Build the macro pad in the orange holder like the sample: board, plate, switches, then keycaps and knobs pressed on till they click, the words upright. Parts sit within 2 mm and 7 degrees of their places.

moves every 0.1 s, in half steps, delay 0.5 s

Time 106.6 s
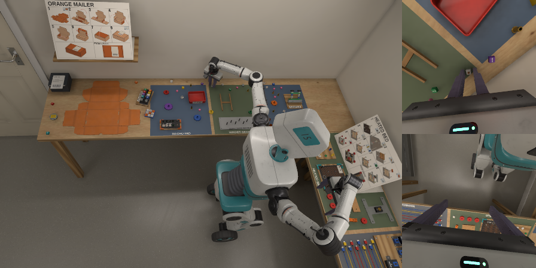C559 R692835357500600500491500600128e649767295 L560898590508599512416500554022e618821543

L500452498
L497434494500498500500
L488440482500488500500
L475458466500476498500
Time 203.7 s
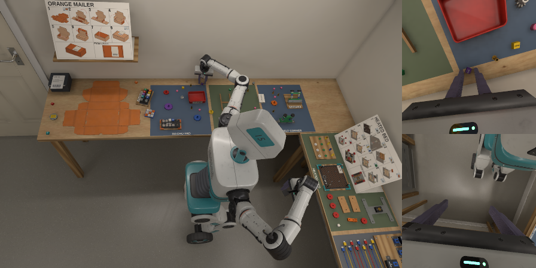C559 R643835352500600500491500600128e599767291 L541897594501599514400500506032e595822534

hold
hold
hold
L500502500
L500494500
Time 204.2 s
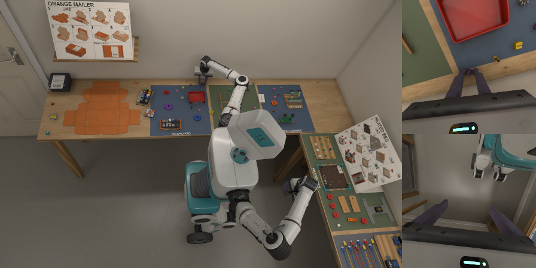C559 R643835352500600500491500600128e599767291 L541898594501599514400500506032e595822534

L500482500
L500458498
L499442492
L497452474
L494474456
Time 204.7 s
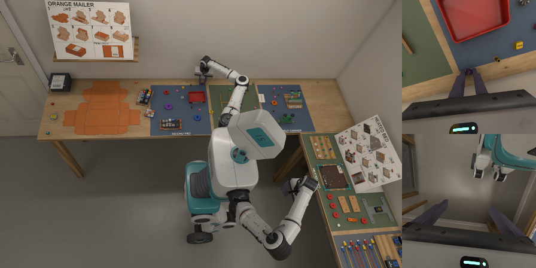C559 R643835352500600500491500600128e599767291 L541898594501599514400500506023e596822533

L493506450
L493532452
L494542471
L496540489
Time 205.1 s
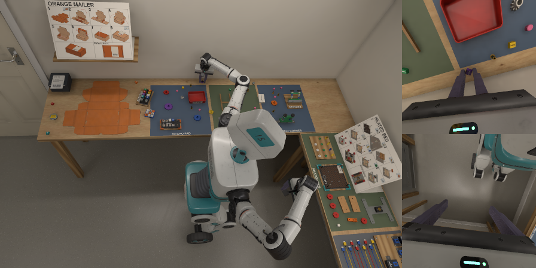C559 R643835352500600500491500600128e599767291 L541888592501599514400500506023e598821533

L499532496
L500522500
L500514500
L500508500
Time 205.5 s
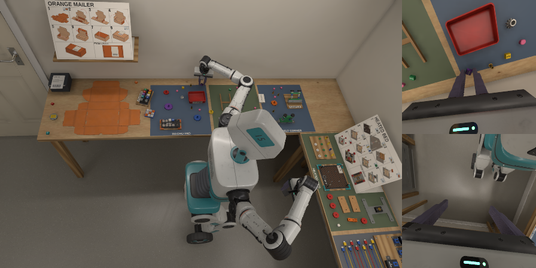C559 R643835352500600500491500600128e599767291 L539891582501599515400500506023e602821531

L500504500
hold
hold
L500502500500500500510
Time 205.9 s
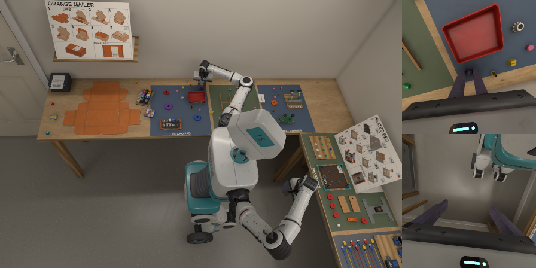C559 R643835352500600500491500600128e599767291 L539897581501599514400500506023e601822531

L500502500500500500508
hold
hold
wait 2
L500494500
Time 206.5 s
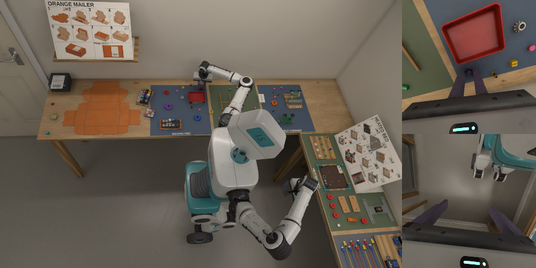C559 R643835352500600500491500600128e599767291 L539898581501599514400500506023e601822531

L500480500
L500462502496500501500
L501444506490500500500
L499448506484500501500
L499472506480500502500
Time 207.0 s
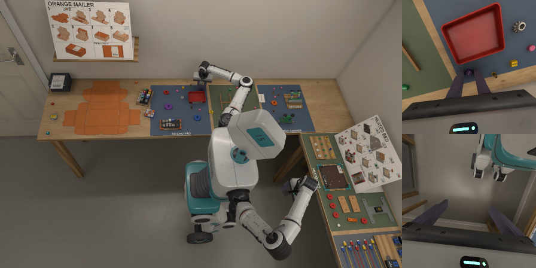C559 R643835352500600500491500600128e599767291 L539898581501599514400500506031e601822531

L501492506484500501500
L499500504
hold
hold
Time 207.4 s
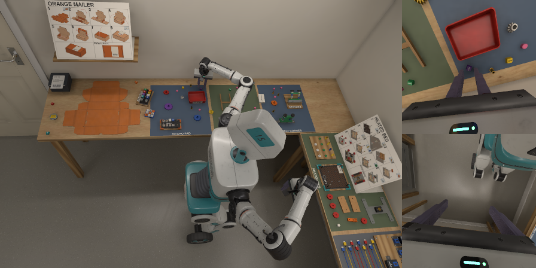C559 R643835352500600500491500600128e599767291 L539888582500600509400500506031e599821532

hold
hold
L500500500500500500496
hold
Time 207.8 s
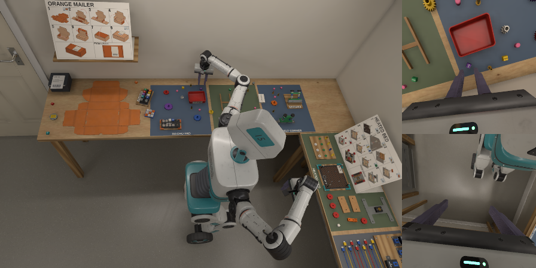C559 R643835352500600500491500600128e599767291 L539886583500600500400500506031e596821533

hold
hold
hold
hold
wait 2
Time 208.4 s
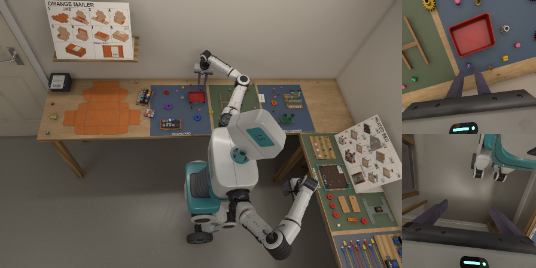C559 R643835352500600500491500600128e599767291 L539886583500600500400500506027e596821533

hold
hold
hold
L502500500
L502500502
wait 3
L500500500500496498500
L502502500500490498500
L502504500500474500500
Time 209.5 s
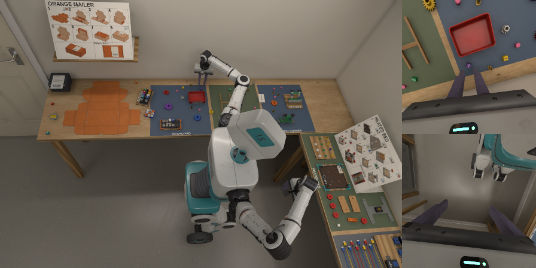C559 R643835352500600500491500600128e599767291 L540886583500600500400500506027e596821533

L500504498500454500500
L500506498500436500500
L500506498500424500500
L500508498500418500500
L500508498500414500500
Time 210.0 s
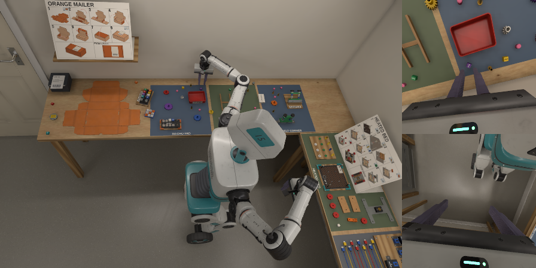C559 R643835352500600500491500600128e599767291 L540887583501600500400501499027e596821533

L500508498500414500500
L499508496500414500500
L499508496500414500500
L500508498500414500500
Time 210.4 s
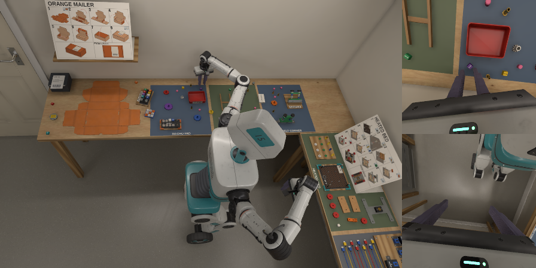C559 R643835352500600500491500600128e599767291 L540888583500600500413500451027e596822533

L500508498500414502500
L500508498500414502500
L499508496500414500500
L499506496500416500500
